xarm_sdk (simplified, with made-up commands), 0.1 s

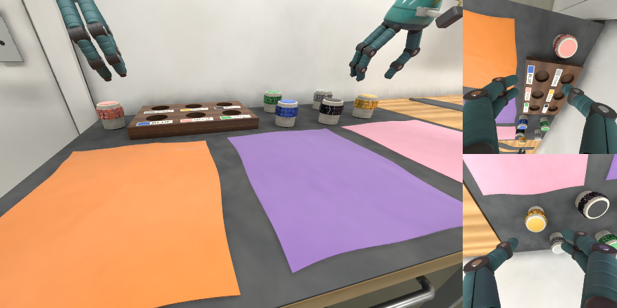R 554 -462 909, 31 0 -95, 7 100 2, 69, tips 0 -44 146, 12 43 146, -12 43 146. L 573 84 931, 10 -23 -97, 99 11 8, 70, tips 0 45 145, 12 -42 147, -12 -42 147. Base. Head -14 29. Camera 185 -22 945, 85 -22 -48, -25 -97 0
right.set_servo_cartesian([554.0, -462.4, 908.9, 178.9, 18.2, 175.8])
right.set_gripper_position(468)
right.move_thumb(0.0, -43.9, 145.6)
right.move_index(11.5, 42.6, 146.4)
right.move_middle(-11.5, 42.6, 146.4)
left.set_servo_cartesian([572.6, 83.9, 931.0, 175.2, 13.7, 95.3])
left.set_gripper_position(471)
left.move_thumb(0.0, 44.6, 145.4)
left.move_index(11.5, -42.4, 146.8)
left.move_middle(-11.5, -42.4, 146.8)
base.move(0.0, 0.0, 0.0)
head.move(-14.4, 28.6)

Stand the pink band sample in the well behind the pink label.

right.set_servo_cartesian([554.4, -462.5, 907.4, 179.0, 18.2, 175.8])
right.set_gripper_position(470)
right.move_thumb(0.0, -43.8, 145.6)
right.move_index(11.5, 43.0, 146.7)
right.move_middle(-11.5, 43.0, 146.7)
left.set_servo_cartesian([583.9, 94.6, 926.1, 175.8, 14.8, 103.4])
left.set_gripper_position(474)
left.move_thumb(0.0, 44.3, 145.4)
left.move_index(11.5, -42.9, 146.9)
left.move_middle(-11.5, -42.9, 146.9)
base.move(0.1, -0.1, 0.0)
head.move(-14.5, 28.5)
